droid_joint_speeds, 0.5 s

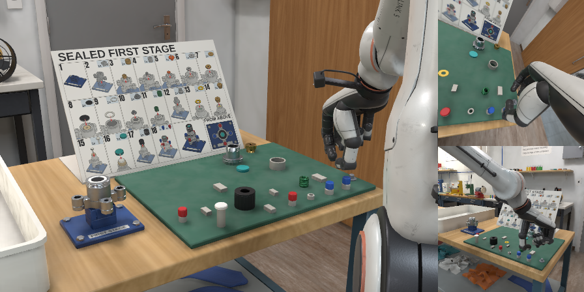R joints 50 12 113 25 26 -51, 488 -413 50, 0 1 -100, 85 -52 0, 12, tips 24 43 155, 25 91 156, 9 62 105, -14 57 94, -31 55 85. Torso joints 448. Base. Camera -97 340 406, 75 -57 -32, -61 -80 0

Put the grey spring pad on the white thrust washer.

[0.18, 0.22, -0.19, 0.27, 0.13, -0.54, 0.91, 0.000, 0.000, 0.000, 0.000, 0.000, 0.000, 0.000, 0.000, 0.000, 0.000, 0.000, 0.000, 0.000, 0.000, 0.000, 0.000, 0.000, 0.000, 0.000]
